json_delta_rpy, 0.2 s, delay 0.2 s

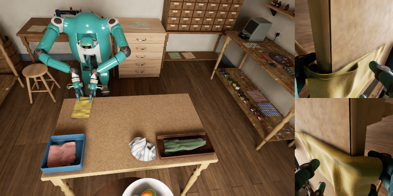R 592 -42 -2, 68 18 -72, -73 0 -69, 87, tips 0 -53 146, 12 51 146, -12 52 147. L 605 42 -9, 69 -17 -70, 71 2 70, 92, tips 0 55 146, 12 -55 147, -12 -55 147. Base. Camera 1634 301 1000, -71 14 -69, 12 99 7

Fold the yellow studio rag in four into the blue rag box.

{"right": {"position": {"x": -1.6, "y": -0.2, "z": 1.1}, "rotation": {"roll": 0.0, "pitch": -0.3, "yaw": 0.0}, "grip": 0.60, "index": {"index_x": 0.0, "index_y": -1.0, "index_z": 0.0}, "middle": {"middle_x": 0.0, "middle_y": -1.6, "middle_z": 0.0}}, "left": {"position": {"x": -2.0, "y": 0.0, "z": 1.8}, "grip": 0.63, "index": {"index_x": 0.0, "index_y": 1.9, "index_z": -0.7}, "middle": {"middle_x": 0.0, "middle_y": 1.8, "middle_z": -0.6}}}
